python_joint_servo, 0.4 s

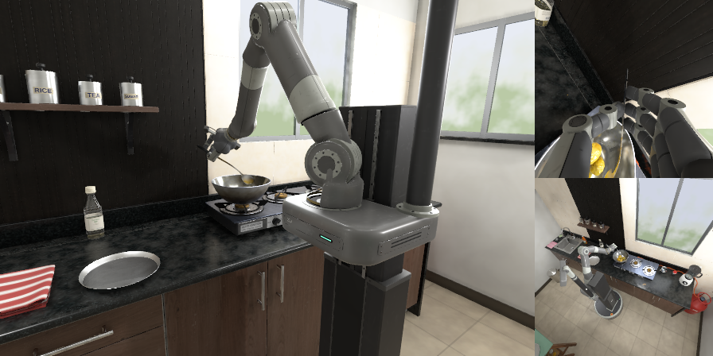R joints 61 24 -33 118 136 31 -112, 94 -702 1187, 13 -87 -47, -53 -46 71, 0, tips 0 -10 175, 30 9 178, 0 9 177, -30 8 177. Torso joints 854. Base. Camera 585 495 1346, -54 -81 -21, -83 55 1
arm.servo_j([1.070, 0.418, -0.583, 2.065, 2.376, 0.546, -1.959])
arm.gripper.move(0.000)
arm.move_thumb(0.000, -0.010, 0.175)
arm.move_index(0.030, 0.009, 0.178)
arm.move_middle(0.000, 0.009, 0.177)
arm.move_ring(-0.030, 0.008, 0.177)
torso.move(0.854)
base.move(0.000, 0.000, 0.000)

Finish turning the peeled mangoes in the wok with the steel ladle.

arm.servo_j([1.373, 0.376, -0.294, 1.901, 1.867, 0.330, -1.262])
arm.move_thumb(0.000, 0.015, 0.161)
arm.move_index(0.030, -0.006, 0.171)
arm.move_middle(0.000, -0.006, 0.171)
arm.move_ring(-0.030, -0.004, 0.171)
